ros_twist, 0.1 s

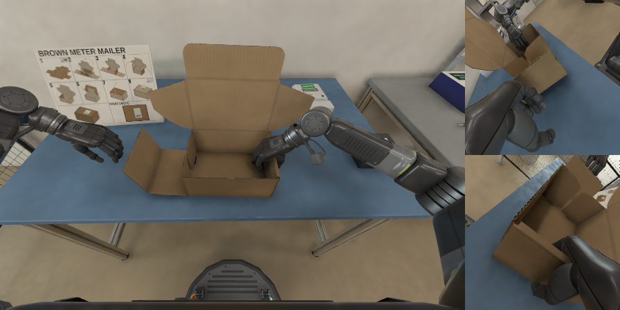R 425 -116 899, 2 -3 -100, 0 100 -3, 26, tips 15 26 124, 21 67 125, 4 67 125, -13 68 122, -28 70 109. L 420 391 957, 0 -9 -100, -1 100 -9, 36, tips 15 -22 124, 21 -72 125, 4 -72 125, -13 -72 121, -27 -74 109. Base. Head 0 50. Camera 78 3 1403, 63 0 -78, 0 -100 0

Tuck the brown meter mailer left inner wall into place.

right_twist: {linear: {x: 0.000, y: 0.000, z: 0.000}, angular: {x: 0.00, y: 0.00, z: 0.00}}
right_gripper: {position: 0.026}
right_thumb: {thumb_x: 0.000, thumb_y: 0.000, thumb_z: 0.000}
right_index: {index_x: 0.000, index_y: 0.000, index_z: 0.000}
right_middle: {middle_x: 0.000, middle_y: 0.000, middle_z: 0.000}
right_ring: {ring_x: 0.000, ring_y: 0.000, ring_z: 0.000}
right_little: {little_x: 0.000, little_y: 0.000, little_z: 0.000}
left_twist: {linear: {x: 0.001, y: -0.099, z: -0.175}, angular: {x: 0.00, y: 0.00, z: 0.00}}
left_gripper: {position: 0.035}
left_thumb: {thumb_x: 0.000, thumb_y: 0.000, thumb_z: 0.000}
left_index: {index_x: 0.000, index_y: 0.000, index_z: 0.000}
left_middle: {middle_x: 0.000, middle_y: 0.000, middle_z: 0.000}
left_ring: {ring_x: 0.000, ring_y: 0.000, ring_z: 0.000}
left_little: {little_x: 0.000, little_y: 0.000, little_z: 0.000}
cmd_vel: {linear: {x: 0.000, y: 0.000}, angular: {z: 0.00}}
head: {pan: 0.00, tilt: 0.00}
